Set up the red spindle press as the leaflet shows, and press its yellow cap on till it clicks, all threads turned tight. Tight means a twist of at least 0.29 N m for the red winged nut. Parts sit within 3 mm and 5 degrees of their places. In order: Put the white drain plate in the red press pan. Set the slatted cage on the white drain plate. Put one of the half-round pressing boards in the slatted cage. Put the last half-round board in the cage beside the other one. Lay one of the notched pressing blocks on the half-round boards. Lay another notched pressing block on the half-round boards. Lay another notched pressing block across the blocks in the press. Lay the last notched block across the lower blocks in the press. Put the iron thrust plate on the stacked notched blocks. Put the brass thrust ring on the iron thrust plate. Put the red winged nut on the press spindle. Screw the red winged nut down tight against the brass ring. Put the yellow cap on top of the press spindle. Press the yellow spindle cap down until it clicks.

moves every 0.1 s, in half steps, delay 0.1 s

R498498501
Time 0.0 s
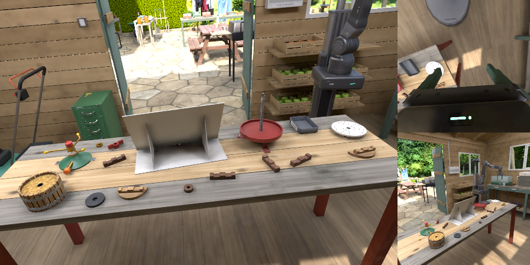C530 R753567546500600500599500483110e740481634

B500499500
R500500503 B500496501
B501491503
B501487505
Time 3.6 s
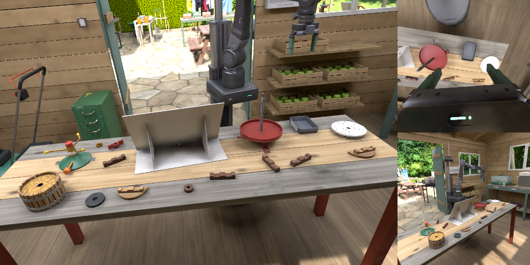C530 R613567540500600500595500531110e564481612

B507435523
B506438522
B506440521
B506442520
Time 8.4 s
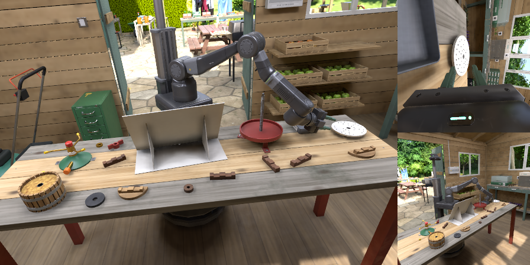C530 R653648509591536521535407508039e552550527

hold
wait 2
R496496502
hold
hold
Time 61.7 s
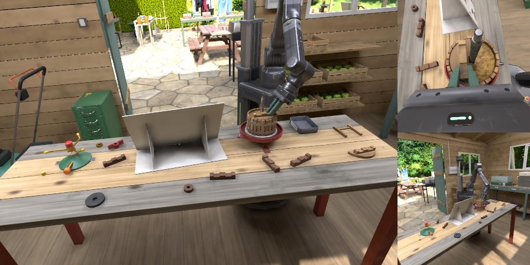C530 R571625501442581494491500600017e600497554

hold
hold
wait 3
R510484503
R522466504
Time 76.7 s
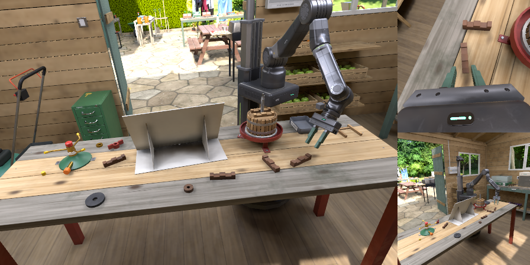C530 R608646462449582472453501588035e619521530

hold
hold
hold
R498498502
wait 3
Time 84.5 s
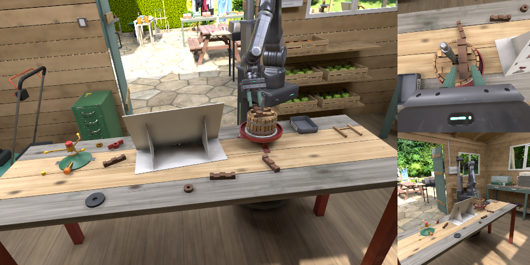C530 R558618515504582443400500493035e586486581

R512444531502498500500
R543436519508494501500
R578432502512492503500
R596444478512490503500
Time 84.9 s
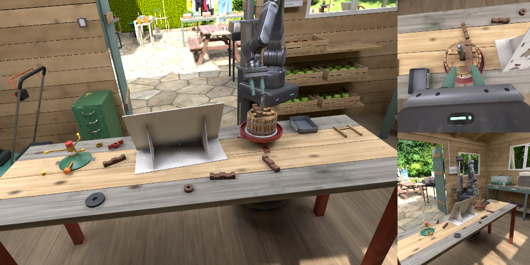C530 R567604519506585447401500489035e598480596

R594464455512490503500
R580494430514490503500
R563522413514492501500
R542548407512492501500
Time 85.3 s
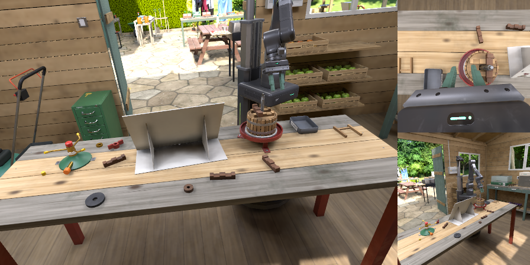C530 R585602504507590457402499482035e604481589

R521562407512490501500
R503570412512490501500
R489576417512490503500
R474580424510492503500
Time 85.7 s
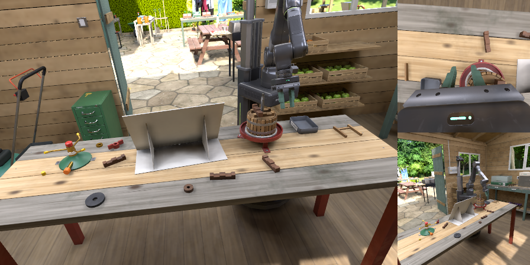C530 R587617484508594467403499474035e603492562

R464582429508494501500
R451582436504496500500
R440578445
R433568458
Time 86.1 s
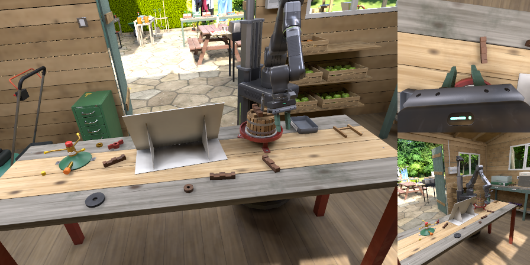C530 R578634471509595471404500471035e598504545

R430558470
R437546483
R448532492
R472514500
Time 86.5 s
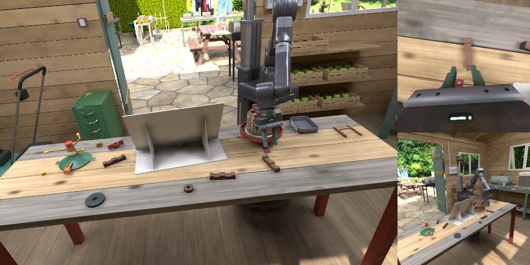C530 R563647464509595471404500471035e586519533

R492502501
hold
hold
hold
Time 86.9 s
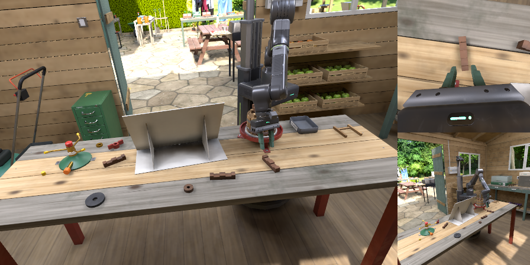C530 R562648464509595471404500471035e586519533

hold
hold
R500496504
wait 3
R503520492500498500500
R505540482
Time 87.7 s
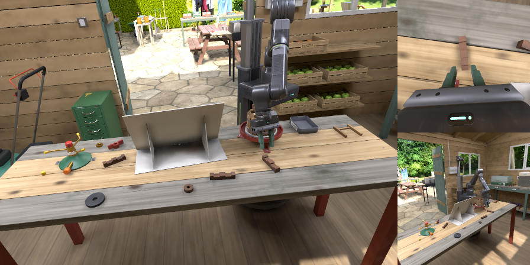C530 R561648464509595471404500471035e586521532

R505544482502498500500
R503536490
R502530498
R500526502
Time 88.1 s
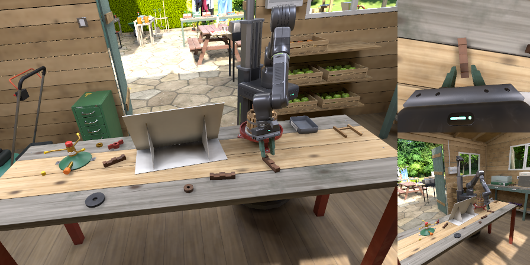C530 R562657460509596472405500469035e585528527

R500518502
R500510502
hold
hold
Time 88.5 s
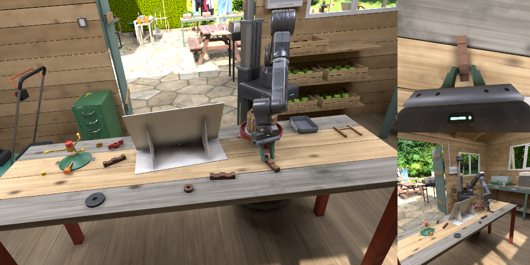C530 R562661461509595472405500470035e585530526

R500498502498500500465
hold
hold
hold
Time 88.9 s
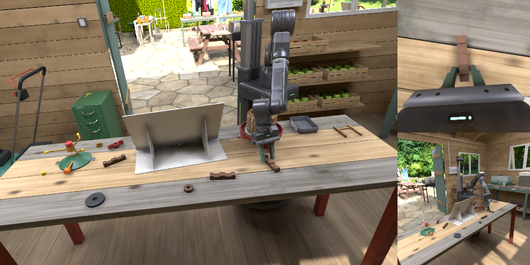C530 R562661460509595471405500469022e585530526

hold
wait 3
R502480502
R508460501
R538438499498496502500
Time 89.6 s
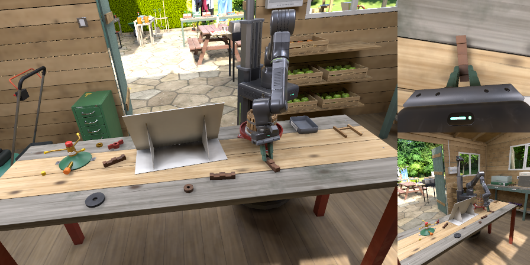C530 R562659460509595471405500470021e585527527

R570424498496494502500
R586414507496492502500
R587416521496492500500
R581416537496494500500
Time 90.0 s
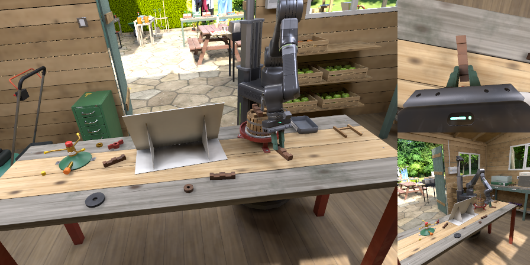C530 R575644460509595469406498466021e594517533

R574420552498494500500
R565422569
R554428583500498498500
R536434595
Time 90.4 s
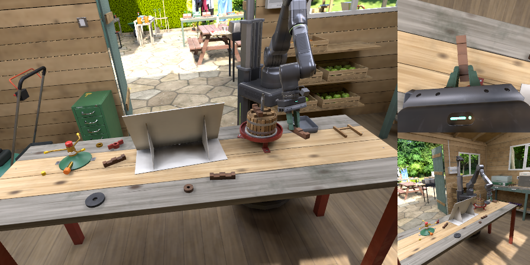C530 R592627471511594468408497462021e604501549

R518442606502502498500
R493452610504510498500
R469462608504516500500
R442476598504522500500
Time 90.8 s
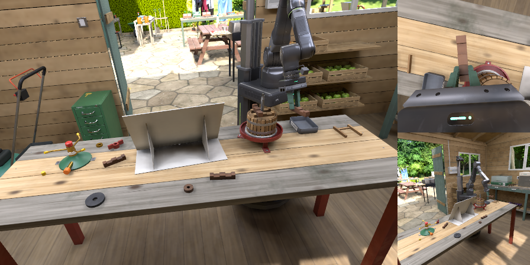C530 R595613496510594468406499466021e606486576

R421488582504528500500
R411500559504530500500
R411510539504530500500
R434524519504520500500
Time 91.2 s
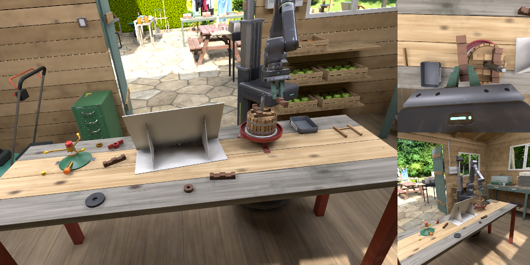C530 R578611512504595469401500486021e600483583

R461534505
R480532498
R490522499
R498510502
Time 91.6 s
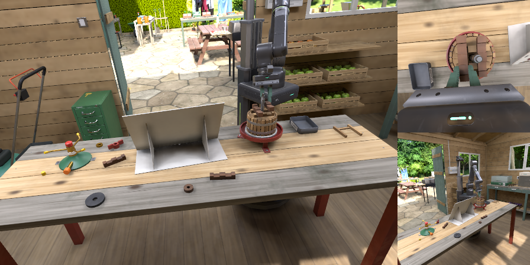C530 R570617514503595470400500492021e597485578

R500502502
hold
hold
R502504500
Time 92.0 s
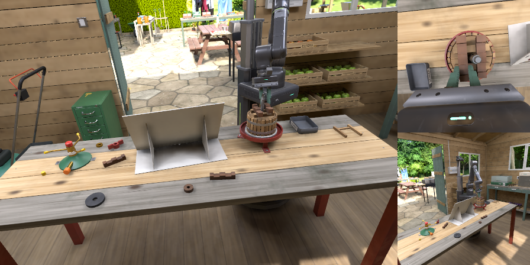C530 R570618514502595470400500492021e597486576

R504508500498502500500
R504508500
R504508502
R502510502
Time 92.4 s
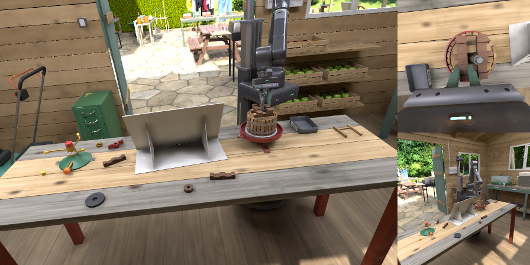C530 R570620513502595470400500493021e596487574

R500510502500500500514
R500506502
R502500502
hold
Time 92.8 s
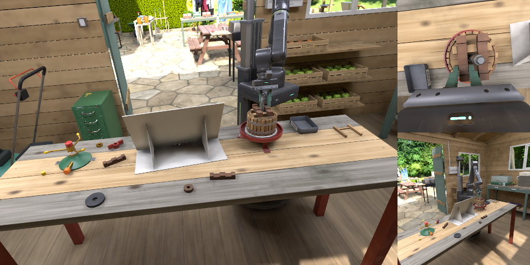C530 R570622513502595470400500493034e596487573

hold
hold
R502484506
R501468512
R501454516
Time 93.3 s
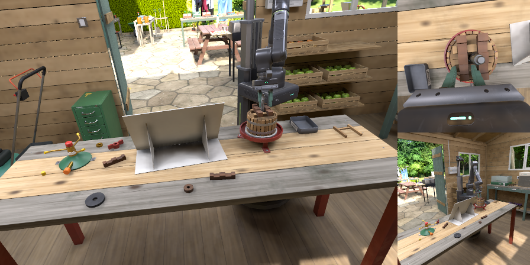C530 R570621514502595470400500493035e596487574

R499442516
R499428512
R501416508
R502412506
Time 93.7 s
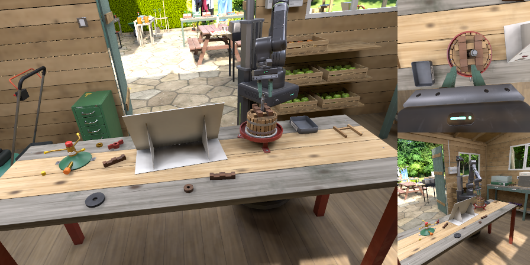C530 R570606517502595469400500493035e601481592

R500414502
R500436500
R502462498
R502482498
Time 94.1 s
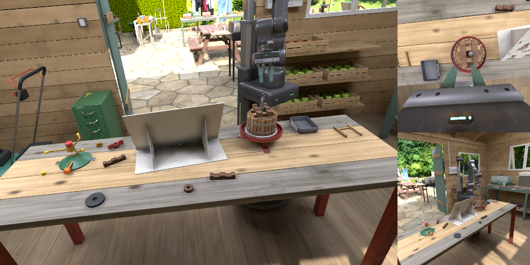C530 R570590517502595470400500493035e603479602

hold
R500500500
hold
hold
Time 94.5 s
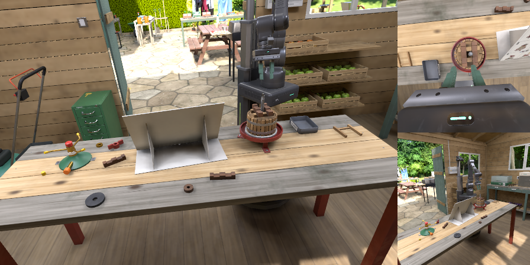C530 R570588517502595470400500493035e603479602

hold
R502500500
R502502500
hold
hold
